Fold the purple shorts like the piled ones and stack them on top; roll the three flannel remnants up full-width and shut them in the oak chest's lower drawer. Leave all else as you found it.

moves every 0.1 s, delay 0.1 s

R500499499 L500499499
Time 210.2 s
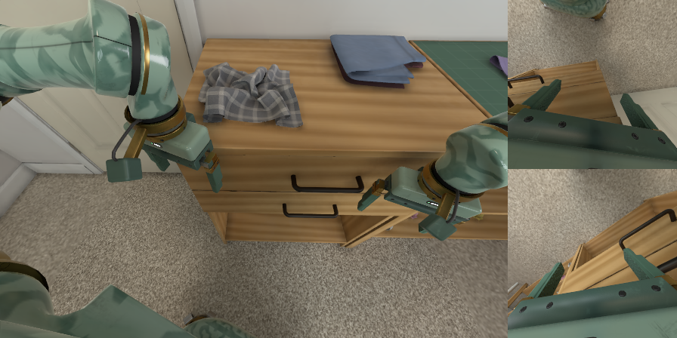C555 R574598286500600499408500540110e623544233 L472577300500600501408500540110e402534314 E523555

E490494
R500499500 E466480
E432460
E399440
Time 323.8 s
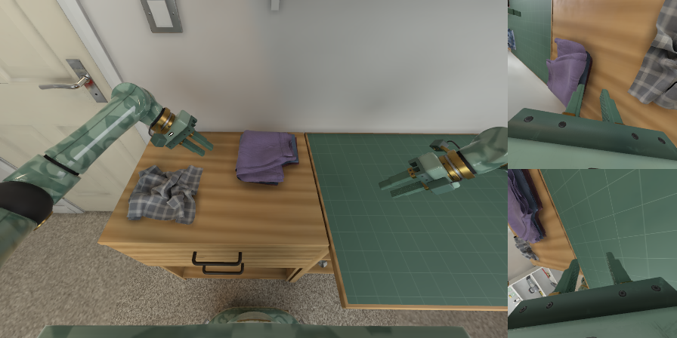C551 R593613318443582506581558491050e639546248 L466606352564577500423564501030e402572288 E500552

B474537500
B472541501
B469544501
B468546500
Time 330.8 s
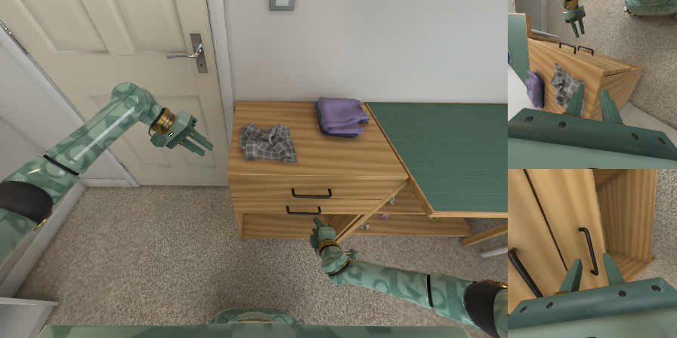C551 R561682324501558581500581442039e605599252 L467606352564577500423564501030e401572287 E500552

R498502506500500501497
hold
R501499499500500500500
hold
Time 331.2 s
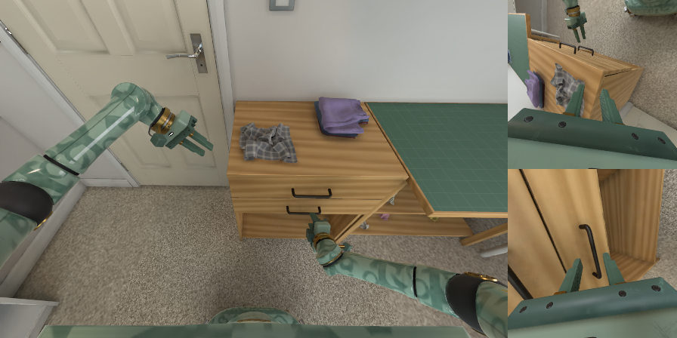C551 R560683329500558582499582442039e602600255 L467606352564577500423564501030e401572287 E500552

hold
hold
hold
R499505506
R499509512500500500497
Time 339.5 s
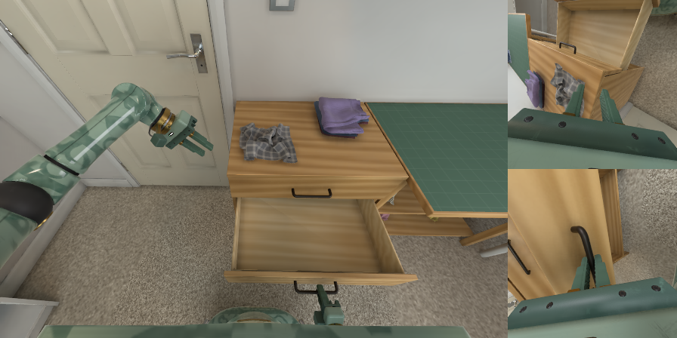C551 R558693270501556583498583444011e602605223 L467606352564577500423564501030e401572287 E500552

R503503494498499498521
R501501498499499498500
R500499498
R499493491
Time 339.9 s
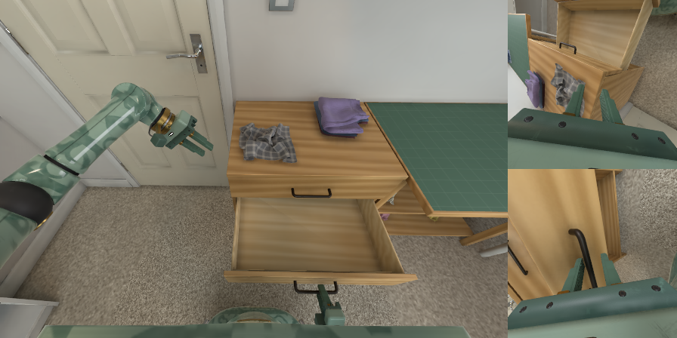C551 R558694268501558582500582442032e602604223 L467606352564577500423564501030e401572287 E500552

R500488483499500500500
R500485479
R500486479
R500491487
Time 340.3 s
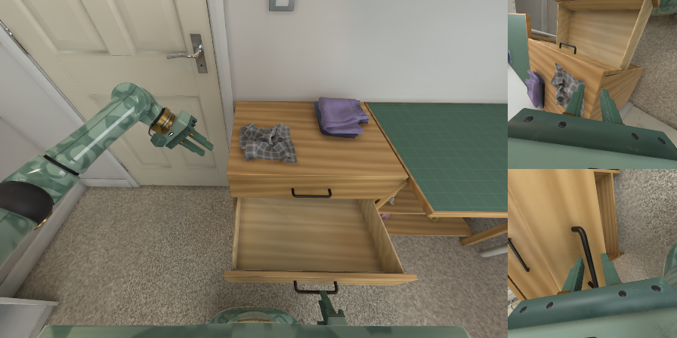C551 R558690262501559581500581441032e605602220 L467606352564577500423564501030e401572287 E500552

hold
R500499500
hold
R501498499500500500503 L500500499500501500503
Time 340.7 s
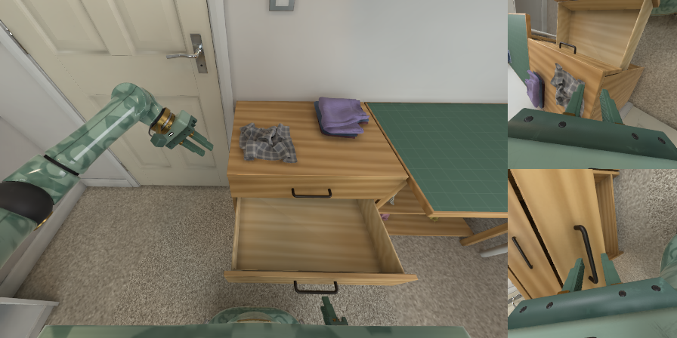C551 R558687259501559581500581441032e606601218 L467606352564577500423564501030e401572287 E500552

R509490500497500500500 L501500499500504502500
R518482501494500500500e527481508 L501500499500507503504
R523477502493500500500 L502499499501508504500
R523476502493500500503 L502500499501509504500
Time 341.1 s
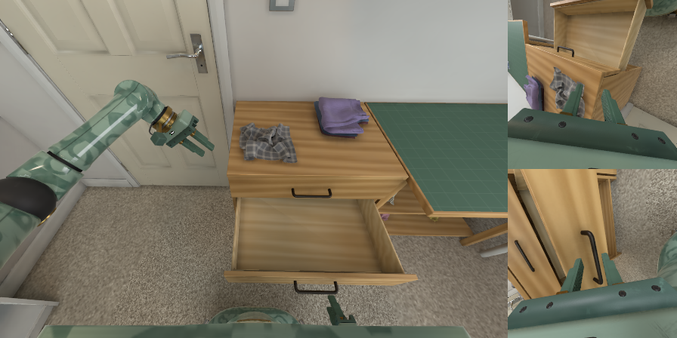C551 R563682259501563578500578437035e612597219 L467606351562578496422562506036e402571288 E500552

R522476502492500500500 L501500498500509505500
R522476502492500500500 L501500498500509505505
R523476502493500500500 L501500498500509504500
R521476504493500500503 L501500499501509504500
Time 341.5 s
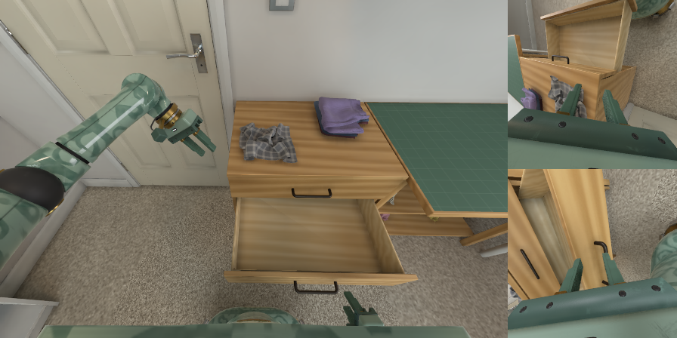C551 R572672260501572570501570428038e624585222 L468606351556582488420557517041e405569292 E500552

R513478512491500500500 L502501499502511505500
R503480521490500500500 L504502499503513506500
R498480526490500500500 L504503500503514507500
R497479526490500500500 L504503501504514507503
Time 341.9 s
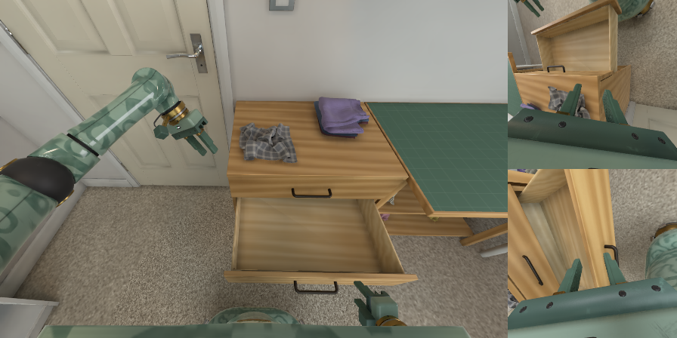C551 R577663266501580559501559420041e632573227 L469607351547586482420550532041e410567295 E500552

R498479526490500500500 L504503500504514507500
R498480526490500501503 L503502500504515506500
R498480526490500501500 L503502500504515506500
R497480525489500500500 L503503501504514507500
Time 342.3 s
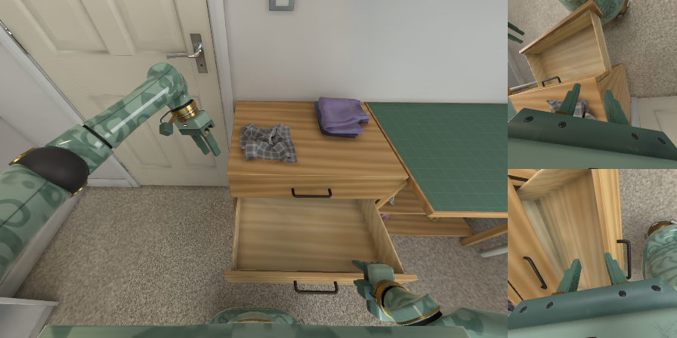C551 R576655277500588547501547412044e635568233 L470608351535591478425541552044e416564299 E500552

R497479525489501500500 L504503501504514507500
R496479525490501500500e499495520 L504503501504514506503
R492479526492500501500 L505503501505513505500
R487479527494500501503 L507503501506512504500
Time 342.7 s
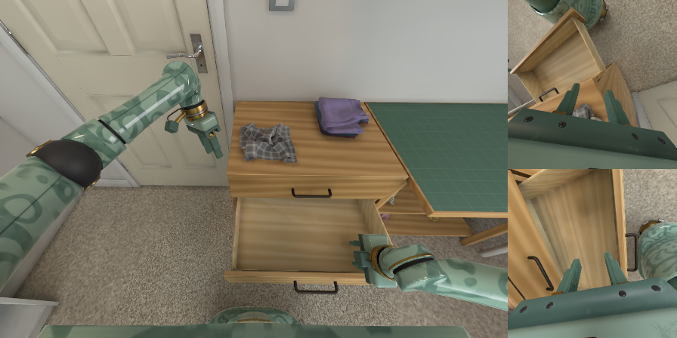C551 R575646288501594534500534406044e635565240 L472610351522595478434531568047e422563301 E500552

R484479528494500500500 L508503501506512504500
R484479528495500500500 L509503502506512504500
R484480528495500500500 L509502502507512504500
R484480528495500500500 L509502501507511503503
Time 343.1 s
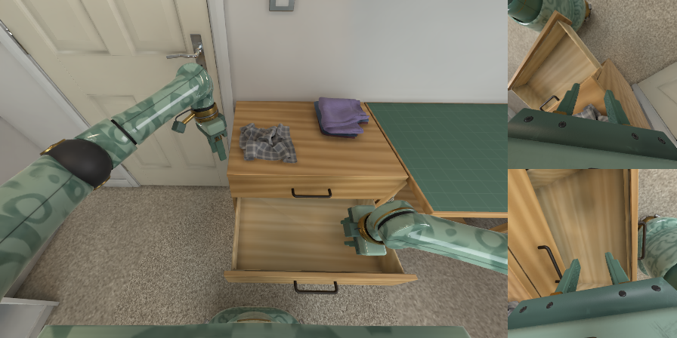C551 R568638300500596526501526404047e631568250 L475611352513598483446521581047e426563302 E500552

R484479528495501500500 L509503501506511503500
R484479528496501500503 L508504502506512504500
R484479528496500500500 L509503502506512504500
R484479528495500500500 L509502502507512504500
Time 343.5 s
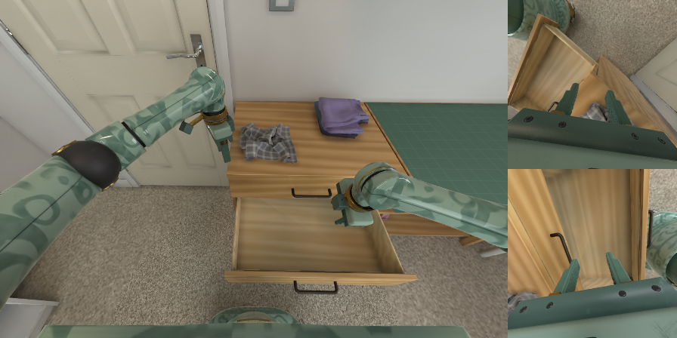C551 R562629312500598520500520402050e625571263 L479613353505599491460510591050e429564303 E500552

R484479528495500500500 L509502502507512503500
R484480528496500500500 L509503502506511503500
R483485529497500500500 L510502502505510502500
R481491531498500500500 L511502502504510501500
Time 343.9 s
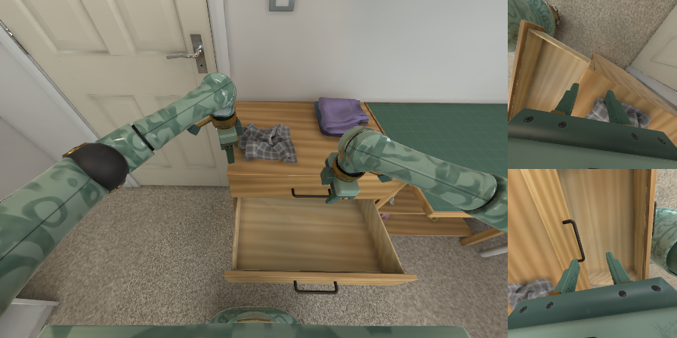C551 R555621324501599513500513401050e617569276 L483614354500600499475501597050e432565303 E500552

R479495532498500500500 L511502501503509501500
R479495532 L512503501503509501500
R479495532499500501500 L512503502503509500500
R480495532499500501500 L512502502503509500500
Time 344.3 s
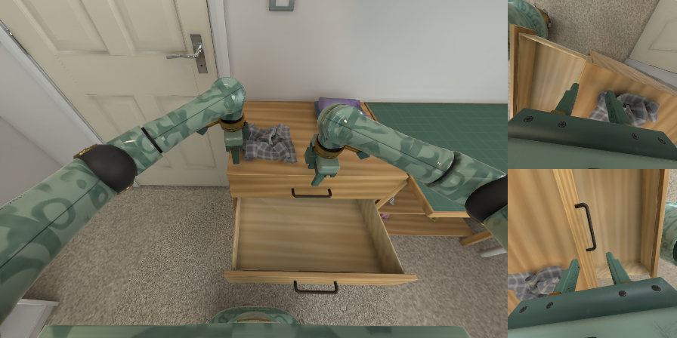C551 R547619338501600509501509400050e605569287 L488615355499600504489496599050e436566302 E500552

R480495532499500500500 L512502502503509500500
R481495530499500500500 L511502501503508500500
R487497519 L507501500502505500500
hold
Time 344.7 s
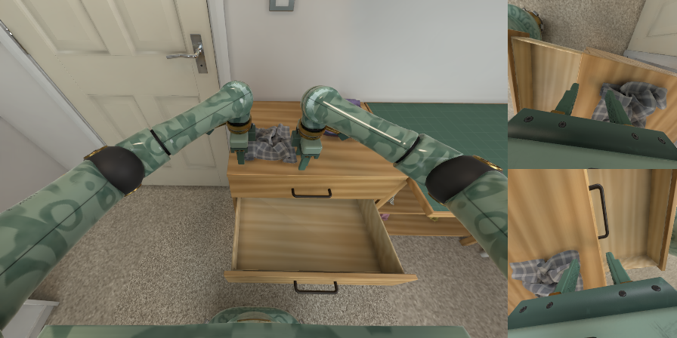C551 R539617351500600506501506400050e592567296 L493616356500600508501492600050e440567302 E500552

R500499500
hold
R500500500 L500500501
R499503505 L500503505499500500500
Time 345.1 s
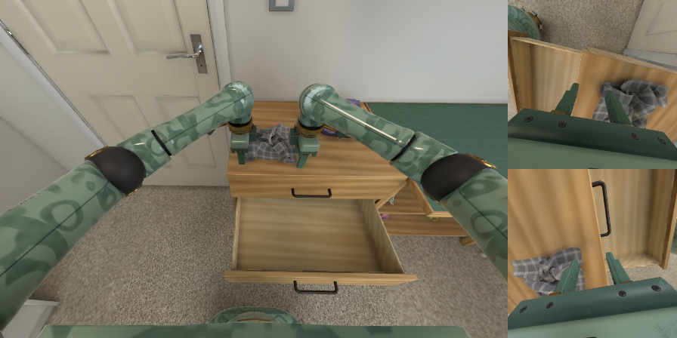C551 R538617351500600507501507400050e590567297 L493616356500600508501492600050e440567302 E500552

R499505511499501500496 L501505510498500500497
R498506514498501500500 L502507513498500500500
R498505514497501500494 L503507513498500500500
R498505513 L503506513498500500500
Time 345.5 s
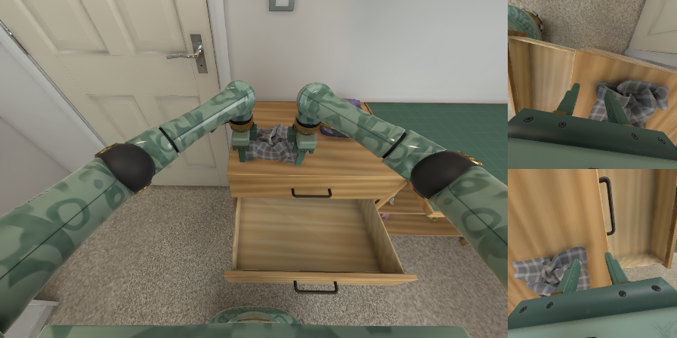C551 R537619356500600505500505400044e586567298 L493619360500600505501495600047e445566303 E500552

R497506514498500500500 L502505514498500500496
R497506514498500500500 L502506513498499500500
R498507513499501500500 L502507513498499500500
R499511508500501500500 L501511508499500500500
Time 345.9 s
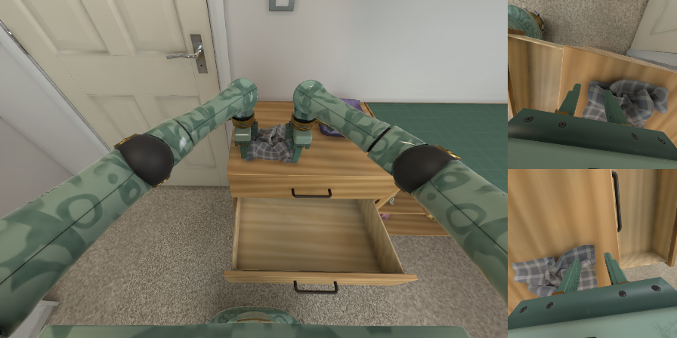C551 R537622362500600501499501400044e578566301 L494622365500600501501499600043e455561303 E500552

R500516502 L501515503
R500519500 L500518501
R500518500 L499516500501500501500
R500512499 L498510499e506502498
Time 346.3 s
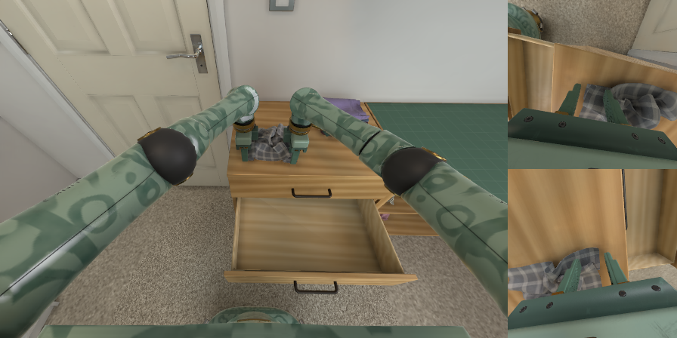C551 R536629363500600501499501400044e573567301 L494629367500600500501500600043e467557301 E500552

Le503500499
hold
hold
hold
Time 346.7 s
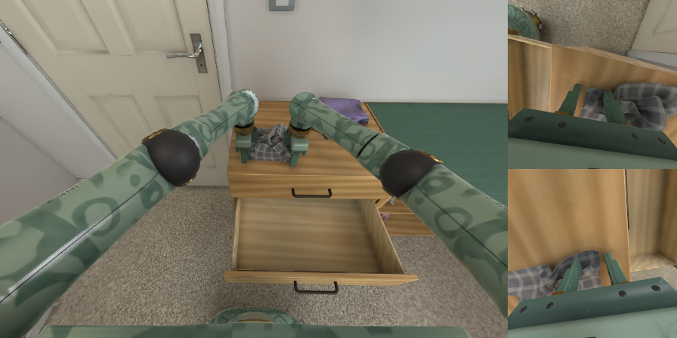C551 R536630363500600501499501400044e573568300 L494630366499600500501500600043e469557301 E500552

hold
R500500500 L500500499
R500501500 L500501499
hold
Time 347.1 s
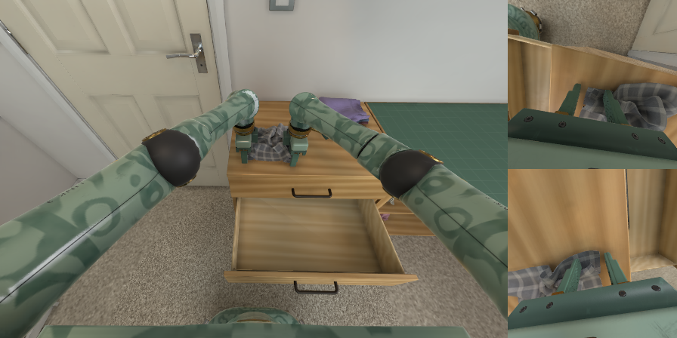C551 R536631363500600501499501400044e573568300 L494630366499600500501500600043e469557301 E500552

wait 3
R500500499
R500501499
hold
hold
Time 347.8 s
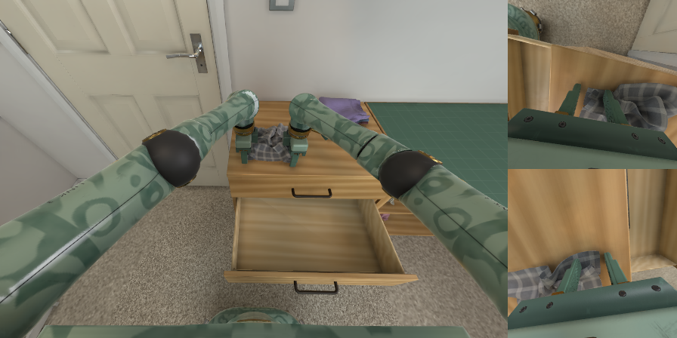C551 R536631363500600501499501400044e573569300 L494630366499600501501500600043e469557301 E500552

hold
R500501500
hold
hold
R500502499
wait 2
R500501500499500500493 L500500500500500500494
R500501501
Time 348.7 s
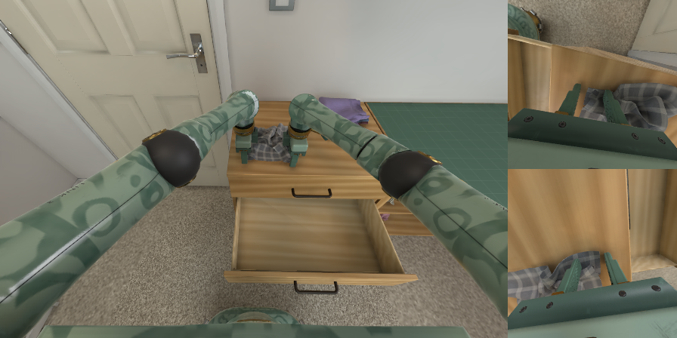C551 R536632363500600501499501400043e573569300 L494630366499600501501499600039e469557301 E500552

R500502501500500500495 L499499500500500500495
R500502501
R500502501500500500493 L499499501501500500495
R500502502
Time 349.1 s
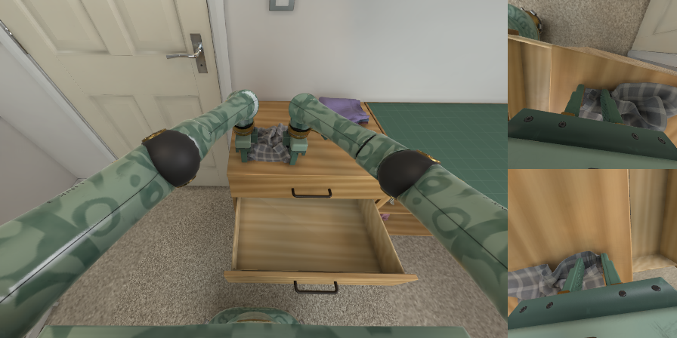C551 R536632364500600501499501400025e572569301 L494630366499600501501499600027e469557301 E500552

R500502502499500500495 L499500500500500500494
hold
R501502501500500500494 L500499500500500500495e496503500
R501502502 L500499500e496503500
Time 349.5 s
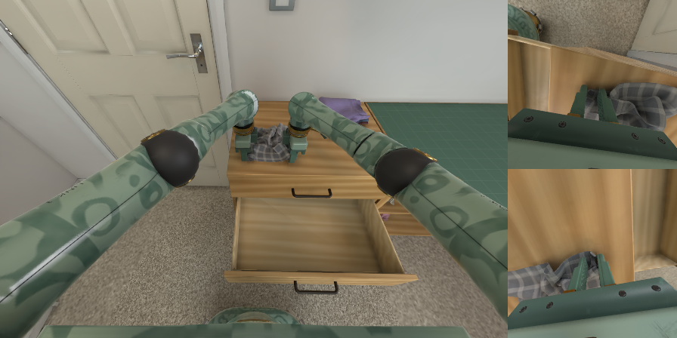C551 R536631365500600501499501400014e571568301 L494630367499600501501499600016e468557301 E500552

R501502501500500500496 L499499500501500500494e501499501
R500502501 L500500500e505497500
Le505497500
L500500500
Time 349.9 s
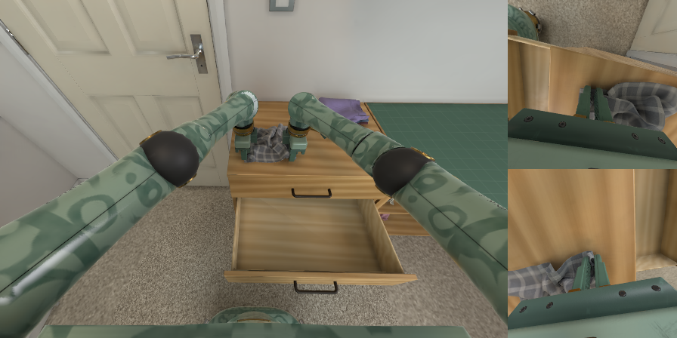C551 R536632366500600501499501400010e569568301 L494631367499600501501499600009e468557301 E500552

hold
R501502500500500500497 L500499500500500500497
hold
R501502500500500500497 L500500500500500500497
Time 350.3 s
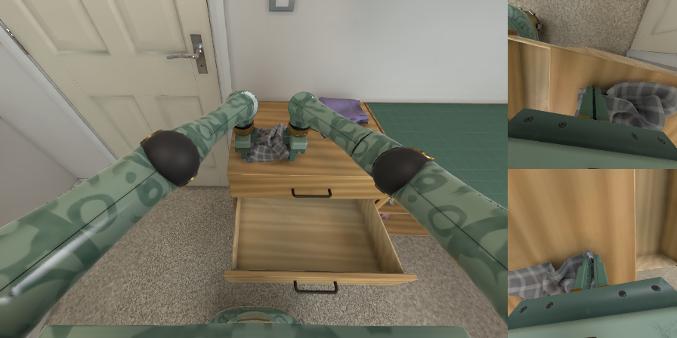C551 R536632366500600501499501400007e569568301 L494631367499600501501499600002e469557301 E500552

hold
R500502499500500500497
L500499500500500500504
hold
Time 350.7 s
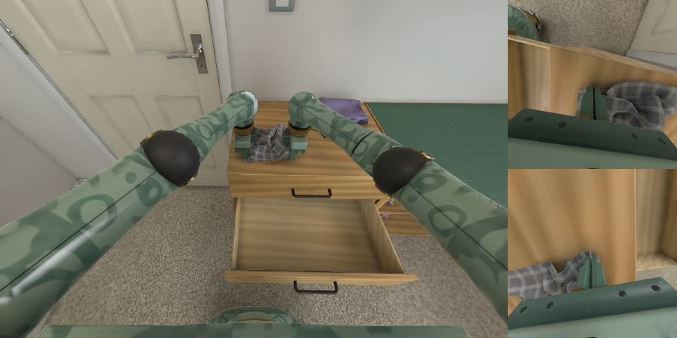C551 R536632366500600501499501400003e569568301 L494631367499600501501499600001e469557301 E500552

R501502499499500500504
hold
hold
hold
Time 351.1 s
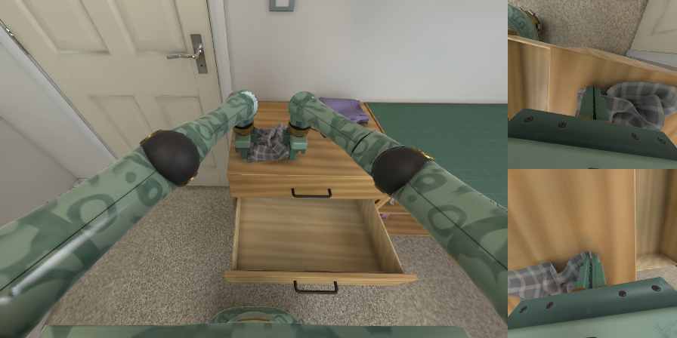C551 R536632366500600501499501400003e569567301 L494631367499600501501499600002e469557301 E500552

hold
R501495499502501500500 L501495499e478515502
R501489498503501500500 L501488497502500500500e462525504
R502484498503500499500 L499485495503500500500
R501479498504500499500 L499481495504500500500
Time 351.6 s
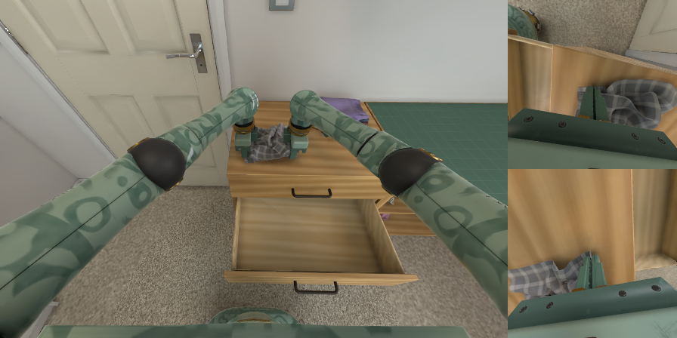C551 R537629365500600504498503400003e572568300 L494627366499600504501496600002e461562301 E500552

R502477497505500500500 L500480495504500500500
R503478498504500501500 L501479495505500500500
R502478498504500500500 L500479495505500500500
R501477498504500500500 L499479495504500500500
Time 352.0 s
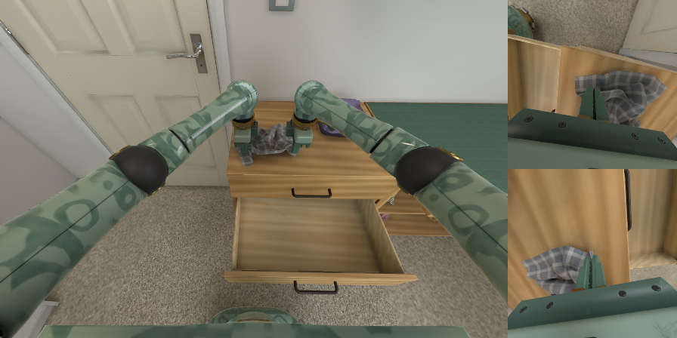C551 R537620365500600510498510401003e579566300 L494619365499599511501489599002e451567302 E500552

R501479498504500500500 L500481496503500500500
R501488499 L501489498502500500500
hold
hold
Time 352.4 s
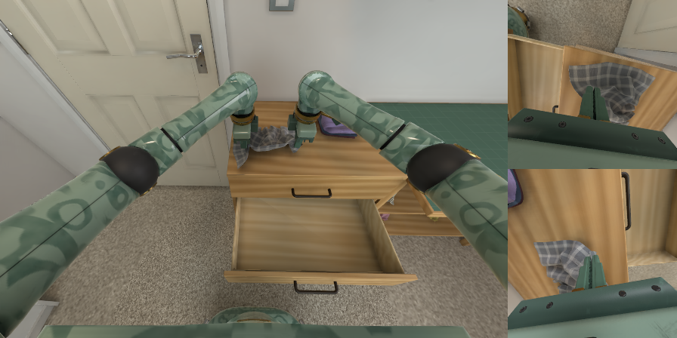C551 R538613365500599514498514401003e583564300 L494613364499599515501485599002e446567302 E500552

hold
R500499499
hold
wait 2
L505509500498500499500
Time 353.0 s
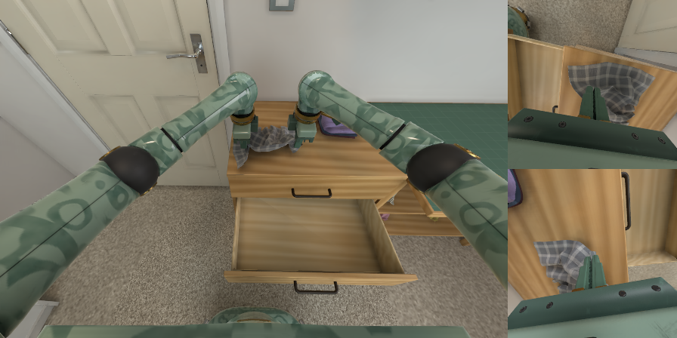C551 R538613364500599514498514401003e583564300 L494613364499599515501485599002e447567302 E500552

L510519500495500499500
L513524500493500499500
L512521501494500499539
L507513500
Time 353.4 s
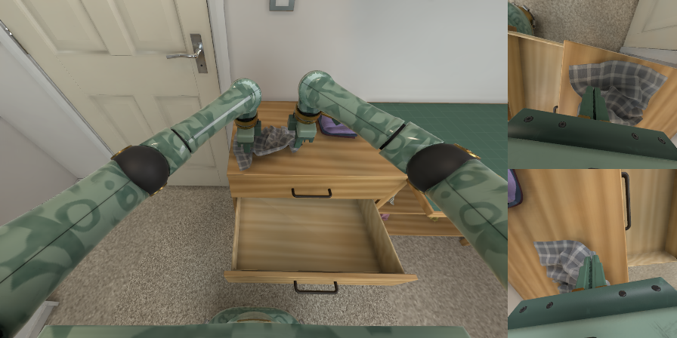C551 R538613364500599514498514401003e583564300 L497620364500600508501492600002e453566302 E500552

hold
hold
L499498498500500500500
L496494494498500500500
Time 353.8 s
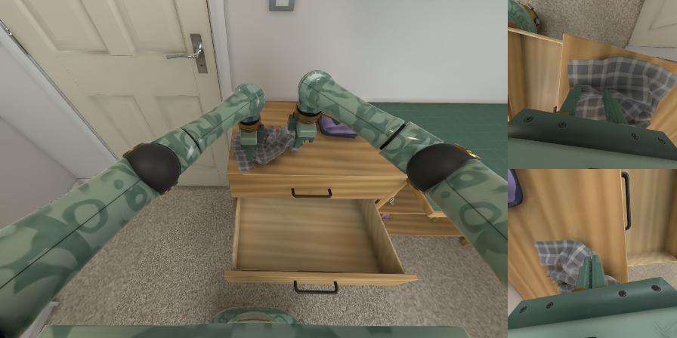C551 R538613364500599514498514401003e583564300 L499623364501600506501494600041e458565302 E500552

L491489489497500500500
L487486487496500500500
L487489485496500500500
L487500483
